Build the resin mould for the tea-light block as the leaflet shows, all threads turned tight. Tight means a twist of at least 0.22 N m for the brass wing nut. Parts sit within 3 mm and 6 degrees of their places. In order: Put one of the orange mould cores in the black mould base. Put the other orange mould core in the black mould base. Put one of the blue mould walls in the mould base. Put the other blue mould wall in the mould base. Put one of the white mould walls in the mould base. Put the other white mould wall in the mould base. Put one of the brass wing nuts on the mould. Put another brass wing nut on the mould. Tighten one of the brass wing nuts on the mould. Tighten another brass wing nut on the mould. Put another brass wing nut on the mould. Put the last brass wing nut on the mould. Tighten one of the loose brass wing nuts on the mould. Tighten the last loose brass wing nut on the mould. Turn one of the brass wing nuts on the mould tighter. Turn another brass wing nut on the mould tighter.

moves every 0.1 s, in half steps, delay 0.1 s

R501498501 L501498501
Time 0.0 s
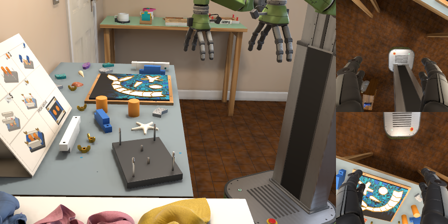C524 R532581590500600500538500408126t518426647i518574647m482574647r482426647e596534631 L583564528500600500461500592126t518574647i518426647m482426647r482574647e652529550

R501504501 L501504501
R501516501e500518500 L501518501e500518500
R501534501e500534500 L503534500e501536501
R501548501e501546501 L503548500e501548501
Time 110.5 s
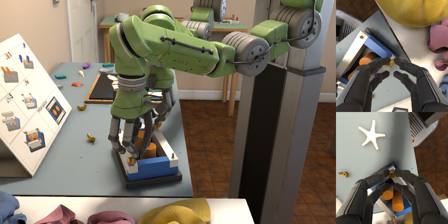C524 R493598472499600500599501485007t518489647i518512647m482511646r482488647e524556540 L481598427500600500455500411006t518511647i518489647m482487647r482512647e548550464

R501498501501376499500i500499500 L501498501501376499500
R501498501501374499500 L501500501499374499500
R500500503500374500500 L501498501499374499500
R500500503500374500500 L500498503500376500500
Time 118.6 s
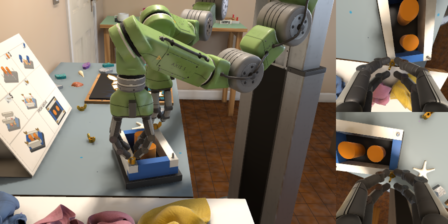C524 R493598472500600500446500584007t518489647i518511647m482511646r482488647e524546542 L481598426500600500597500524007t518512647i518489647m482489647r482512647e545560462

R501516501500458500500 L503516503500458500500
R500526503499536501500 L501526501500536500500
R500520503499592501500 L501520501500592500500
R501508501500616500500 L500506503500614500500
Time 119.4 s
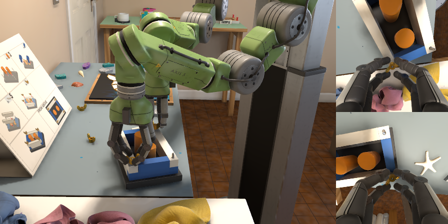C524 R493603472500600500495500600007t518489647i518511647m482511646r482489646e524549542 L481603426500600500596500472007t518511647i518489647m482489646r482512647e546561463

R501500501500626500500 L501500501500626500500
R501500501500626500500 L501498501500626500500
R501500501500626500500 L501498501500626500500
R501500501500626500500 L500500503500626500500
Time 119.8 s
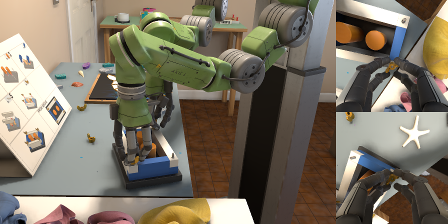C524 R493603472500600500575500566006t518489647i518511647m482511646r482489646e524552542 L481603426500600500538500408006t518511646i518489647m482488647r482512647e546561463

R500500503500626500500i500501500r500498501 L500500503500624500500t500501501
R501500501500624500500 L501498501500624500500
R501500501500624500500 L501498501500626500500
R500500500500618500500 L500500503500618500500
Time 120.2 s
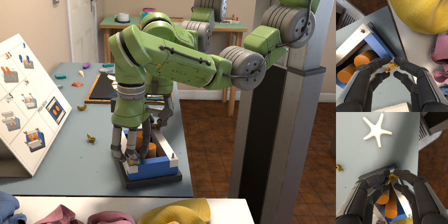C524 R493603472500600500598500482007t518489647i518511647m482511646r482489647e524556541 L481603426500600500452500412007t519511646i518489647m482488647r482512647e546559463

R499500501500576500500i500501500r500499500 L500498503500576500500
R500498503500530500500 L501498501500530500500
R501498501r500501500 Lm500501500
Ri500501500
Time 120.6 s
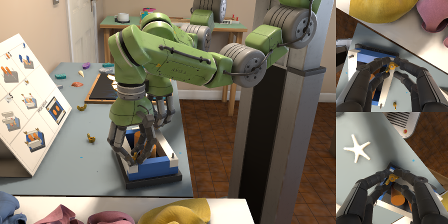C524 R493603472500600500574500433007t518489647i518511646m482511646r482488647e524559540 L481603426501600500413500452007t519511647i518489647m482488647r482512647e547557463

hold
Rr500501499 Lm500501499
R501490501499482501500 L500490503500482500500
R501476501499450501500 L500476503500450500500
R501470501500418500500 L500470503499418501500
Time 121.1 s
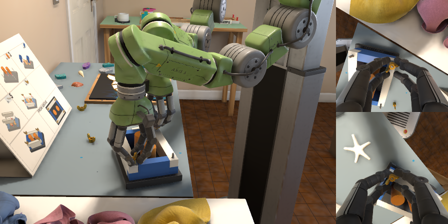C524 R493602472500600500577500436007t518489647i518512646m482511646r482489646e524558540 L481603426501600500415501448007t519512647i518489647m482489646r482512647e547557463

R500480503500394500500 L503480503500394500500
R500492503500380500500i500499500 L503490503500380500500
R501496501500374500500e500472503 L501496501500374500500
R501498501500374500500 L499498501500374500500
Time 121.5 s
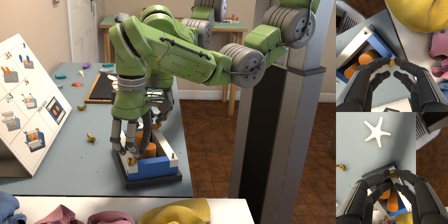C524 R493598472500600500600500501007t518489647i518512646m482511646r482489646e524554541 L481598427500600500469500405007t518512647i518489647m482489646r482512647e546557463

R501498501500376500500 L501498501500376500500
R500500503500376500500 L501498501500376500500
R500498503500374500500 L501498501500374500500
R500500503500374500500 L501498501500374500500
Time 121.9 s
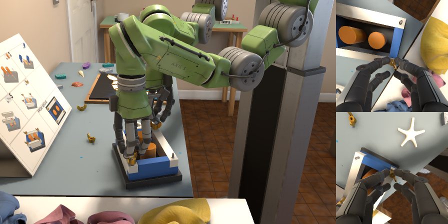C524 R493598472500600500552500585007t518489647i518511646m482511646r482489646e524548542 L481598427500600500564500423007t518512647i518489647m482489646r482512647e545560462

R501500501499374501500 L501498501500374500500
R501498501499376501500 L501498501500376500500
R503498503500376500500e501474501 L501498501500376500500
R503500503500376500500e500484500 L503500503500376500500e496506499
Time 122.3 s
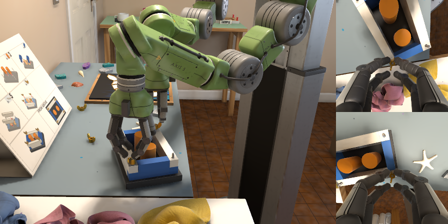C524 R493598472500600500477500597007t518489647i518511646m482511646r482489646e524545542 L481598426500600500600500491007t518512647i518489647m482489646r482512647e545561462

R501502501500374500500 L503502503500374500500
R501510501499418501500 L501508501500418500500
R500524503500498500500 L501522501500498500500
R500526503500568500500 L501524501500568500500
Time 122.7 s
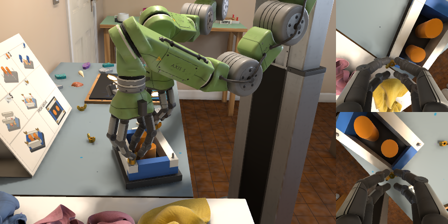C524 R493599472500600500414500552007t518489647i518511646m482511646r482489646e525542542 L481599426500600500576500565007t518512647i518489647m482489646r482512647e544562462

R500514503500606500500 L500514503499606501500
R501502501499622501500 L501504504499622501500m500499501
R500500500499626501500r500499501 L503500503500626500500t500499500
R500500500500626500500 L501500501501626499500
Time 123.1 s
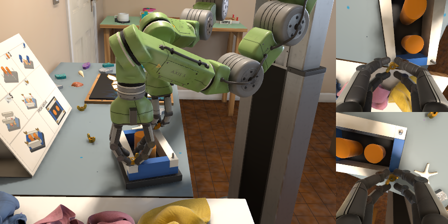C524 R493603472500600500462500593007t518489647i518511646m482511646r482490646e524547542 L481603426500600500600500506007t518512647i518489647m482489646r482512647e545563463

R500500503500626500500r500498501 L500500503500626500500
R500500503500626500500 L500500503500626500500
R501500501500626500500r500497501e497512497 L501500501500626500500m500498501e500496500
R501500501500624500500 L501498501500624500500
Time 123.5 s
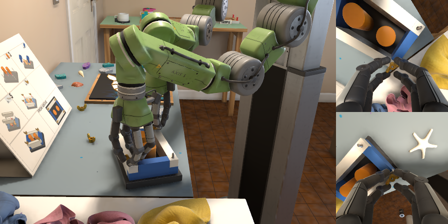C524 R493603472500600500549500587007t518489647i518511646m482511646r482490646e524551542 L481603427500600500566500425006t519511647i518489647m482489646r482512647e546562463

R500500500500624500500 L501498501500624500500
R500500500500626500500 L501498501500626500500t500501499m500499500
R500500503500626500500r500498501 L501498501500626500500
R501498501500624500500i500500501 L500498503499624501500t499501500
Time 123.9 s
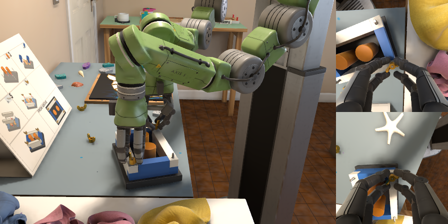C524 R493603472500600500599500516007t518489647i518511646m482511646r482488647e524554541 L481603427500600500483500401006t519511646i518489647m482488647r482512647e546561463

R501498501500626500500 L500498503499626501500
R501490501500582500500 L501490501500582500500
R500476503500502500500i500501500r500501500 L501476501500502500500m500501500
R499472501499432501500 L499470501500432500500
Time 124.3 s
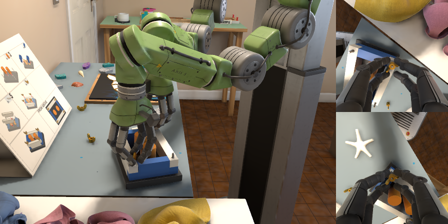C524 R493602472500600500581500441007t518489647i518511647m482511646r482487647e524558541 L481603427500600500418500443007t518511646i518489647m482488647r482512647e546559463

R501480501500394500500r500501499 L500480503500394500500
R503492503500378500500e500472503 L503490503500378500500
R501496501500374500500e501470504 L501496501500376500500t501500500
R501500501500374500500i500499500 L501498501500376500500
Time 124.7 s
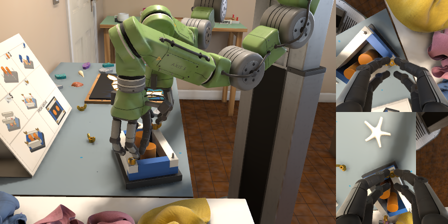C524 R493598472500600500600500501007t518489647i518512647m482511646r482488647e524553541 L481599427500600500469500405007t518512646i518489647m482489647r482512647e545559462

R501500501500376500500 L501500501500374500500
R501498501500376500500 L501498501500374500500
R500498503500376500500 L500498503500376500500
R501498504500374500500 L503498503501376499500
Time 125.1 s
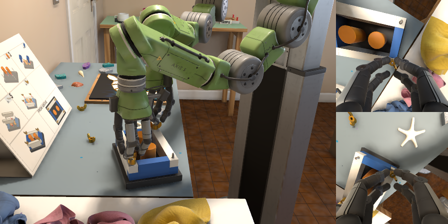C524 R493598472500600500562500579007t518489647i518511647m482511646r482488646e524548542 L481599426500600500555500417007t519512646i518489647m482489647r482512647e545561462

R500498503499374501500 L501498501500374500500
R501500501499374501500 L501498501500374500500
R501500501500376500500 L501498501500376500500
R501500501500376500500 L501498501500376500500
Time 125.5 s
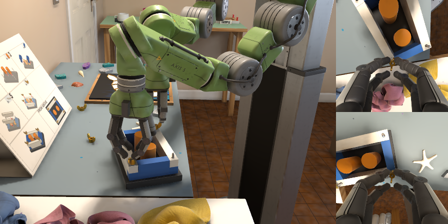C524 R493599472500600500477500597006t518489647i518511647m482511646r482488646e524544542 L481599427500600500600500491007t519512646i518489647m482489647r482512647e544562462

R501502501500376500500e499496499 L501500501500374500500e499500499
R503502503500402500500 L503510503500418500500
R501500501500448500500 L503524503500500500500
L503526503500568500500
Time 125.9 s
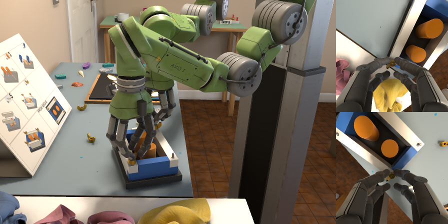C524 R493599472500600500413500549006t518489647i518511647m482511646r482488646e524542542 L481600426500600500576500565007t519512646i518489647m482489647r482512647e544563462

L501512501500606500500
R500498503 L500504503500620500500m500499500
L500500503500626500500
L501498504500626500500t499500500
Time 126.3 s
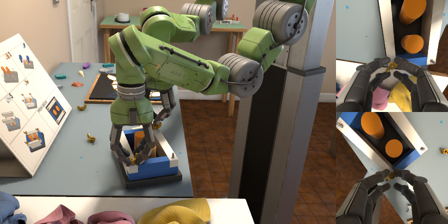C524 R493599472500600500409500542006t518489647i518511647m482511646r482488646e524542542 L481603426500600500600500506007t519512646i518489647m482490646r482512647e545563462

L503498503500626500500m500498500
L501498501500624500500
L501498501500626500500t500500501
L501498501500626500500m500498501e500500500
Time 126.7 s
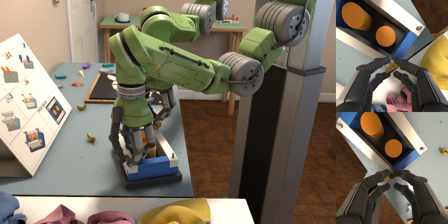C524 R493599472500600500409500542006t518489647i518511647m482511646r482488646e524542542 L481603426500600500567500426007t518512646i518489647m482489646r482512647e545563463

L501498501500626500500
L500500503500624500500
L500500503500626500500
L500500503500626500500t499500500
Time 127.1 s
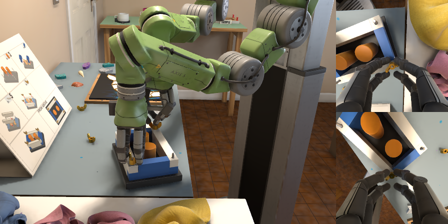C524 R493599472500600500409500542006t518489647i518511647m482511646r482488646e524542542 L481603426500600500484500401006t519511647i518489647m482488647r482512647e546562463

L500498503500626500500m500500501
L501490501500580500500m500501500
L500474503500502500500
L500470503499432501500t500501499m500501499
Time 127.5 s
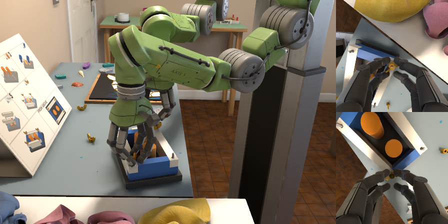C524 R493599472500600500409500542006t518489647i518511647m482511646r482488646e524542542 L481602426501600500418501442006t518511647i518489647m482488647r482512647e546560463

L500480503499394501500
L503492503500378500500
L501496501500374500500
L501498501500376500500
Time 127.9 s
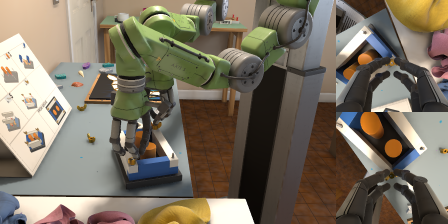C524 R493599472500600500409500542006t518489647i518511647m482511646r482488646e524542542 L481599427500600500469500405007t518512646i518489647m482489646r482512647e545560462

L501498501500376500500
L501498501500374500500
L501498501500374500500
L503498503500374500500
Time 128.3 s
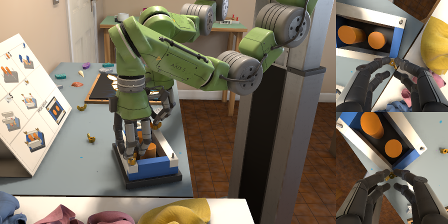C524 R493599472500600500409500542006t518489647i518511647m482511646r482488646e524542542 L481599426500600500555500416007t518512646i518489647m482489646r482512647e544562462

L501496501500376500500
L501498501500374500500
L501498501500376500500
L501500501500376500500
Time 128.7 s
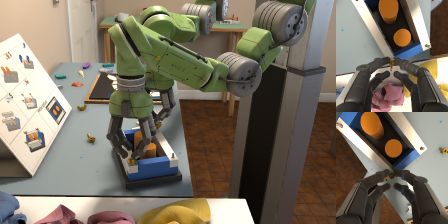C524 R493599472500600500409500542006t518489647i518511647m482511646r482488646e524542542 L481599426500600500600500491007t518512646i518489647m482489646r482512647e544563462

L501500501500374500500
L503500503499400501500
L503500503499450501500
L503498503500486500500
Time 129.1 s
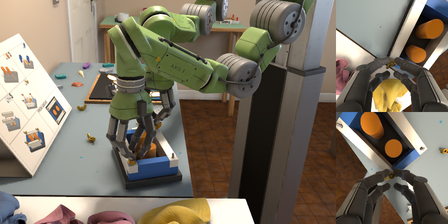C524 R493599472500600500409500542006t518489647i518511647m482511646r482488646e524542542 L481599426500600500574500568007t518512646i518489647m482489646r482512647e544564462

hold
hold
hold
R501514501500534500500
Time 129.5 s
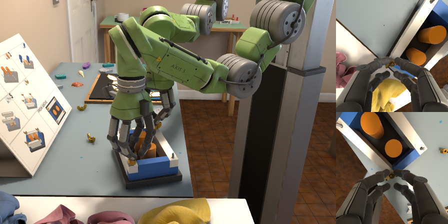C524 R493599472500600500409500542006t518489647i518511647m482511646r482488646e524542542 L481599427500600500569500572007t518512646i518489647m482489646r482512647e544564462

R501526501499568501500
R503522503499596501500
R501508501500610500500
R501502501499620499500
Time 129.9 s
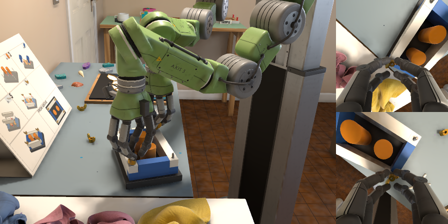C524 R493603472500600500434500575006t518489647i518511647m482511646r482489646e525546543 L481599427500600500569500572007t518512646i518489647m482489646r482512647e544564462

R501500501500620500500r500499501
R501500501500620500500i500501499
R501500501500620500500
R500500503500620500500
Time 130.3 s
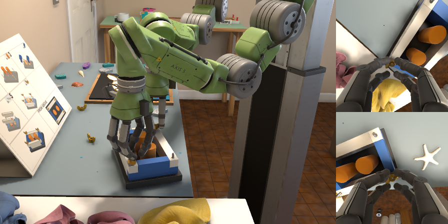C524 R493603472500600500513500599007t518489647i518511647m482511646r482489646e524551542 L481599427500600500569500572007t518512646i518489647m482489646r482512647e544564462

R500500503500620500500
R501500501500620500500
R501500501500620500500i500500501
R501500501500620500500
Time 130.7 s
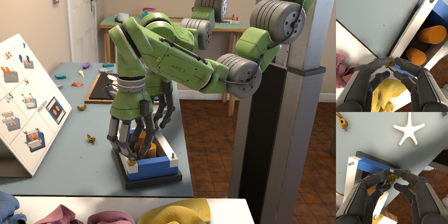C524 R493603472500600500584500555007t518489647i518512646m482511646r482489647e524555542 L481599427500600500569500572007t518512646i518489647m482489646r482512647e544564462

R501498501500620500500e499508496 L501500501500506500500
R501498501500622500500r500499500 L501512501500534500500
R501500501500620500500 L501524501500566500500
R501500501500620500500i500501500 L503520503500596500500
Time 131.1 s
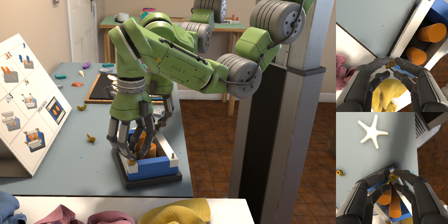C524 R493603472500600500596500472007t518489647i518511647m482511646r482488647e524557541 L481600426500600500576500565007t518512646i518489647m482489646r482512647e544564462

R501500501499620499500 L503508503500614500500
R500500503499622499500 L503502503500622500500t500500501
R500500503500620500500 L500500503500622500500
R501500501500620500500 L501500501500624500500m500499501
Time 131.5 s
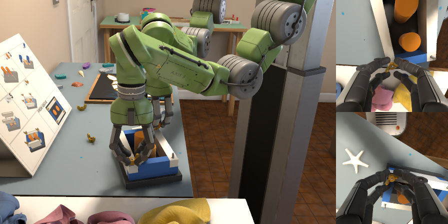C524 R493603472500600500541500409006t518489647i518511646m482511646r482488647e523561540 L481603426500600500600500495007t518512646i518489647m482489646r482512647e545564462

R501498501500620500500 L501500501500624500500
R500498503500622500500 L501498501500624500500t500499500
R501500501500618500500 L500498503500618500500
R501500501500596500500 L501498501500596500500
